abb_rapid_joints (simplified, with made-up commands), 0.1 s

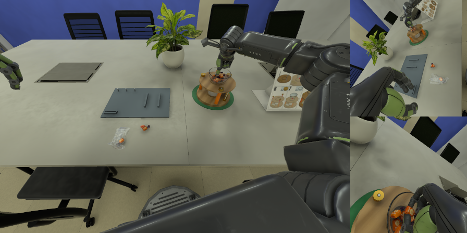R joints 108 52 -109 77 -112 72 -113, 612 -411 157, 0 0 -100, 79 -61 0, 7, tips 17 31 107, 18 62 107, 6 44 67, -10 41 59, -22 40 54. L joints 125 67 -92 90 125 -89 -29, 425 312 340, 0 0 -100, -48 88 0, 29, tips 15 -25 125, 24 -68 125, 7 -69 125, -10 -40 66, -21 -39 59. Torso joints 292. Base. Head -16 50. Camera 96 -20 506, 61 -17 -77, -27 -96 0
T_ROB_R: MoveAbsJ [108.2,51.7,-109.2,77.1,-111.8,71.5,-112.8], v10, fine, tool0;
T_ROB_R: g_MoveTo 6.6;
T_ROB_R: Set_thumb [17.3,31.2,106.6];
T_ROB_R: Set_index [18.1,61.8,107.4];
T_ROB_R: Set_middle [6.2,43.7,67.0];
T_ROB_R: Set_ring [-9.6,41.0,59.2];
T_ROB_R: Set_little [-21.7,40.3,54.3];
T_ROB_L: MoveAbsJ [125.5,67.4,-91.5,90.0,124.9,-89.2,-29.4], v10, fine, tool0;
T_ROB_L: g_MoveTo 28.5;
T_ROB_L: Set_thumb [14.8,-25.0,124.7];
T_ROB_L: Set_index [23.7,-68.4,125.3];
T_ROB_L: Set_middle [6.6,-68.6,124.8];
T_ROB_L: Set_ring [-9.7,-40.1,65.7];
T_ROB_L: Set_little [-21.1,-38.7,59.2];
Set_torso [292.0];
Set_base [0.0,0.0,0.0];
Set_head [-15.6,50.4];

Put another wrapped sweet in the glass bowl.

T_ROB_R: g_MoveTo 6.5;
T_ROB_R: Set_thumb [17.9,30.2,106.6];
T_ROB_R: Set_index [18.0,62.3,107.4];
T_ROB_R: Set_middle [6.2,43.7,67.1];
T_ROB_R: Set_ring [-9.7,41.0,59.1];
T_ROB_R: Set_little [-21.4,40.3,54.5];
T_ROB_L: g_MoveTo 29.0;
T_ROB_L: Set_thumb [14.7,-25.1,124.7];
T_ROB_L: Set_ring [-9.7,-40.1,65.0];
T_ROB_L: Set_little [-20.5,-39.0,58.4];
